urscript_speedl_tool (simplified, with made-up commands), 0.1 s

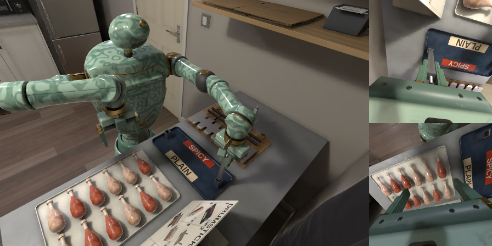R -201 517 467, 0 100 0, 83 0 56, 110. L 185 568 407, -2 100 -1, -65 0 76, 16. Base. Camera 754, 4 68 73, 100 -6 0

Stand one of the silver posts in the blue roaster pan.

right: speedl(in_tool([0.000, 0.000, 0.000, 0.00, 0.00, 0.00]), a=5)
right: rq_move(0)
left: speedl(in_tool([-0.020, 0.002, 0.035, 0.02, 0.03, 0.00]), a=5)
left: rq_move(255)
set_base([0.000, 0.000, 0.00])
